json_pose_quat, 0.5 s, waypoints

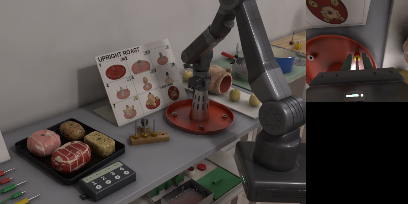R 287 -434 34, 0 0 -100, -70 -71 0, 32. Camera 485 1054 763, 0 -89 -45, -100 -2 2
{"arm": {"position": [0.287, -0.434, 0.034], "rotation": [0.002, -0.926, 0.378, 0.001], "gripper": 0.032}}

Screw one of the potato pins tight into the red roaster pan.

{"arm": {"position": [0.287, -0.435, 0.034], "rotation": [0.002, -0.998, 0.068, 0.002]}}
